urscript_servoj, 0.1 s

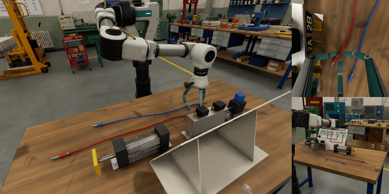R joints 78 10 -98 99 76 -82 -70, 490 114 37, 0 0 -100, -95 32 0, 32, tips 0 -22 200, 20 11 199, -20 11 199. Torso joints 465. Base. Camera 962 -310 496, -80 27 -53, 35 94 -4
servoj([1.3558, 0.1741, -1.7137, 1.7283, 1.3267, -1.4305, -1.2301])
rq_move(208)
set_thumb([0.000, -0.022, 0.200])
set_index([0.020, 0.011, 0.199])
set_middle([-0.020, 0.011, 0.199])
set_torso([0.465])
set_base([0.000, 0.000, 0.0000])

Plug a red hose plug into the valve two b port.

servoj([1.3467, 0.1531, -1.7386, 1.6927, 1.3106, -1.3987, -1.2225])
set_index([0.020, 0.012, 0.200])
set_middle([-0.020, 0.011, 0.200])
set_base([0.000, 0.000, -0.0001])
